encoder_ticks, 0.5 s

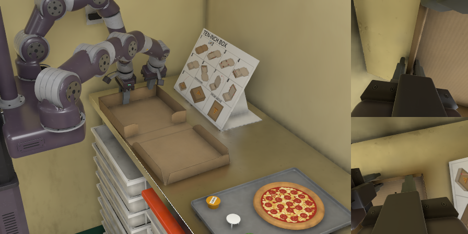R joints -35 80 1 38 32 49 -75, 527 244 954, 0 48 -88, 100 2 1, 0. L joints 4 33 40 91 -39 19 35, 411 260 910, -1 21 -98, 2 -98 -21, 25. Torso joints 810. Base. Camera -162 -1365 1788, 39 78 -49, 89 -45 0
1651,2958,2063,2477,2409,2601,1194,0,2093,2426,2502,3087,1604,2269,2445,25,810,0,0,2048

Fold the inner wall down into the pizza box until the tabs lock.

1647,2958,2059,2477,2385,2610,1219,0,2082,2411,2498,3093,1605,2289,2451,44,810,0,0,2048
